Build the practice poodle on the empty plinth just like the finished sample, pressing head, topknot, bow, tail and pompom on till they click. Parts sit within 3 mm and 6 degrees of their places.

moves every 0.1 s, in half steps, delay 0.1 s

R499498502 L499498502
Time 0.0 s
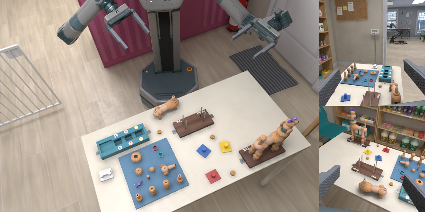C558 R455704472561551439428504431128e350724517 L579712461420507440440487579128e615763563

R499494502 L499494502
R500486503e500490500 L499484502e500486497
R499472504e502476501 L499470504e498472499
R499456504e500460503 L499456504e498458499
R497444503e501448498 L499444504e500448497
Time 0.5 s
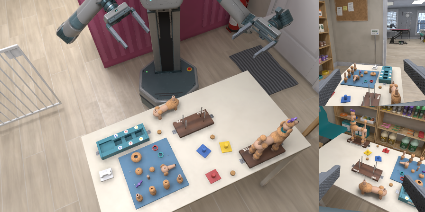C558 R456701472561551439428504431128e350722517 L579709461420507440440487579128e615761563

R497432503e502438494 L497432503e504440493
R499436502e502442494 L499434502e504440493
R499440502e503446497 L499442502e501444496
R500446503e500450500 L499446502e500448497
R499446504e500450500 L497446503e500448497
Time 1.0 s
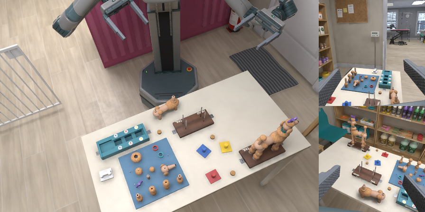C558 R455688472561551439428504431128e351710517 L579696461420507440440487579128e615749562

R499450504e500452503 L497448503e498450499
R497446503e502450501 L497446503e500448497
R499446502e502452501 L499446502e500448497
R499448502e502452501 L500448503e497448497
R499446502e502450501 L500446503e497448497
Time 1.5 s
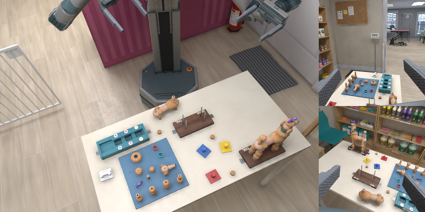C558 R455677472561551439428504431128e351699517 L579685461420507440440487579128e616737563

R497444503e500448500 L499444504e500446497
R499446504e500450500 L497446503e500448497
R499452504e500454503 L497452503e498450499
R500464503e498464509 L497462503e493458502
R499478502 L499476502
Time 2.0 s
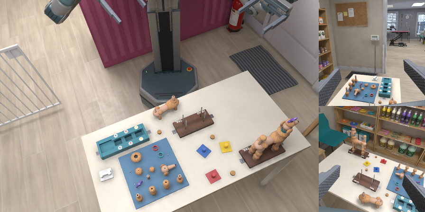C558 R456666472561551439428504431128e351687517 L579674461420507440440487579128e615726563

hold
R497496503
hold
hold
hold
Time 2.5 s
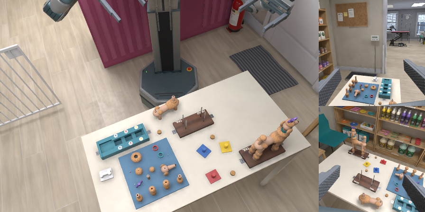C558 R455664472561551439428504431128e350684518 L579672460420507440440487579128e615723563

hold
B502498502
B506493507
B511486513
B517479518
B522473524
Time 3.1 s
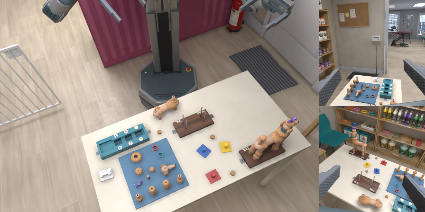C558 R456664470562551440429503429128e349684512 L580672461422507438438487577128e613723563

B527468529
L496498502 B531463534
B535459538
B538456542
B541453545
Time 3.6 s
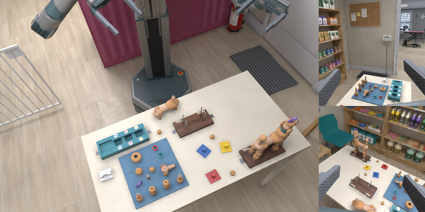C558 R454664451569551448438504422128e344684481 L578672456429507429429487570128e599723562

B543450547
B544448549
B545448549
B545448549
B544449548
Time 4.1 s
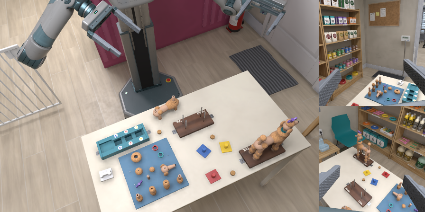C558 R457664423577551462453504412128e343684432 L578672451443507418418487555128e580723559

B542451547
B540453545
B538456542
B535460538
B530464533
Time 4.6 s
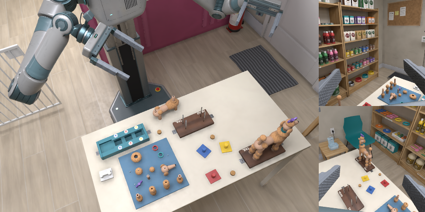C558 R465664396582551476470504405128e351684386 L579672446459507409409487540128e562723553

B525469528
B521475524
B516481518
B511487512
B505493506
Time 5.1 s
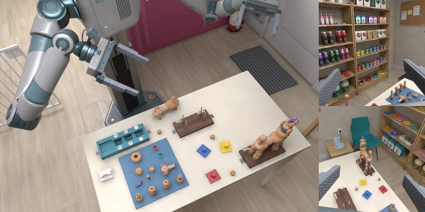C558 R472664382585551485480504402128e360684360 L580672442468507405406487531128e552723548

hold
hold
hold
hold
hold
